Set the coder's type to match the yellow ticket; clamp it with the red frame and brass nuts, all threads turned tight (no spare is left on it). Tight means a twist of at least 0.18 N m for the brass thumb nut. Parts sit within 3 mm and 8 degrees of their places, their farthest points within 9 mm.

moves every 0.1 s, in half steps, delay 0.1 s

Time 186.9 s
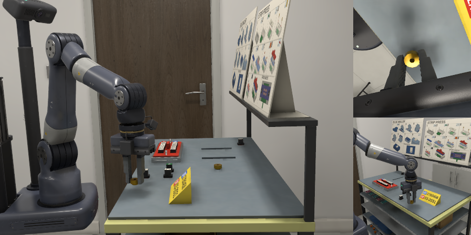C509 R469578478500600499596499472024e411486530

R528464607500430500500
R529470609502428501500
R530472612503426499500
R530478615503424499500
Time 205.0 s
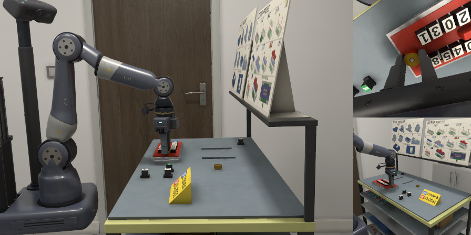C509 R488578548500600500531500595025e411484547

R499500497500610500500
R499500497500612500500
R499500497500612500500
R499500497500610500500
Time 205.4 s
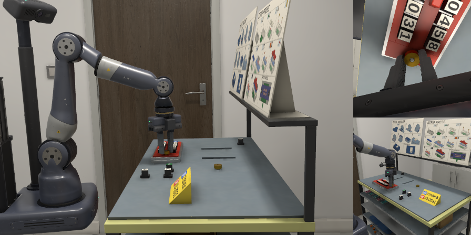C509 R488578548501600500589499546025e411484547

R499500497500610500500
R499500497500608500500
R499500497500610500500
R499500497500610500500
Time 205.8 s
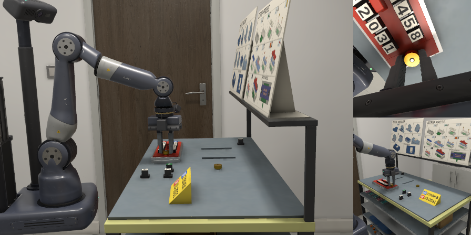C509 R488578548501600500594499466025e411484547

R499500497500610500500
R499500497500612500500
R499500497500612500500
R499500497500612500500
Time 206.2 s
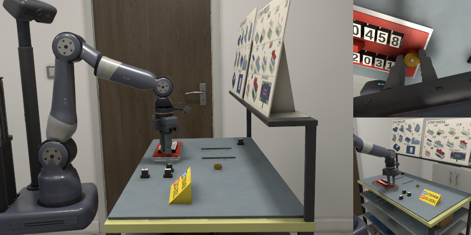C509 R488578548501600500540500408025e411484547

R499500497500610500500
R499500497502610501500
R499500497502610501500
R499500497500610500500
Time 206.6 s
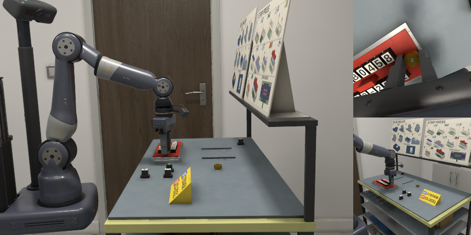C509 R488578548501600500460500408025e411484547

R499500497500612500500
R499500497500612500500
R499500497500612500500
R499500497500610500500
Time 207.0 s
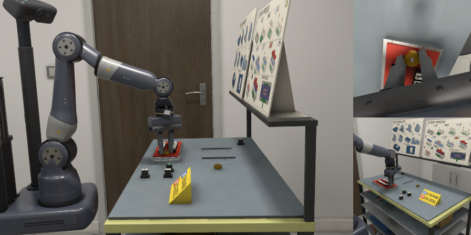C509 R488578548501600500406501467025e411484547

R499500497500610500500
R499500497500612500500
R499500497500610500500
R499500497500612500500
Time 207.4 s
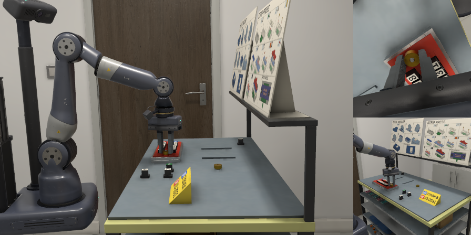C509 R488578548501600500411501546025e411484547

R499500497500610500500
R499500497500584500500
R499498497500542500500
hold
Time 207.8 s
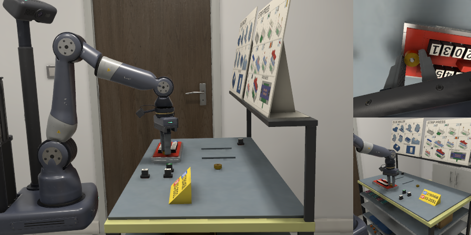C509 R488578548500600500468500595025e411484547

R499498497500502500500
hold
hold
R499498497500500500510
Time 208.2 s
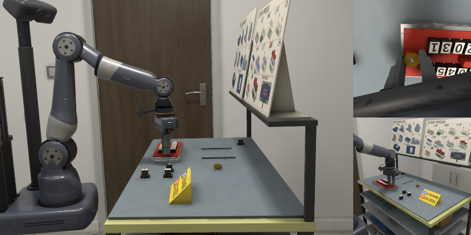C509 R488578548500600500472500596025e411484547

R499498497500500500504
hold
R500500500
R500500500500476500500
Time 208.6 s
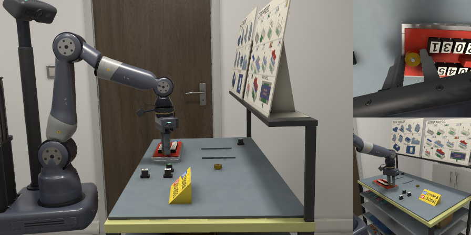C509 R488578548500600500473500596029e411484547

R500500500500434500500
R500500500500406500500
R498500499501398498500
R498498499501396498500
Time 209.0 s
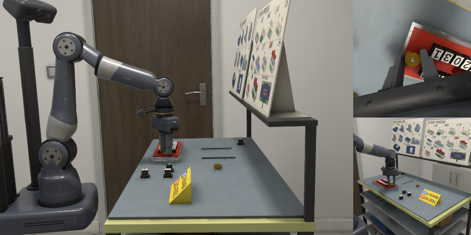C509 R488578548500600500436501577029e411484547

R498498499500394500500
R500500500499396502500
R500500500500396500500
R498500499500394500500
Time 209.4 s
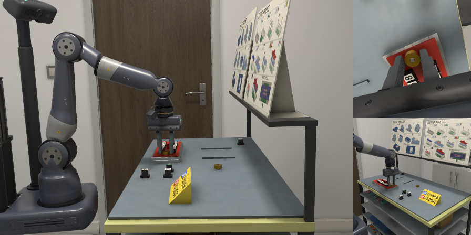C509 R488578548501600500400501510029e411484547

R498500499500394500500
R500500500500396500500
R500498500500396500500
R498498499500396500500
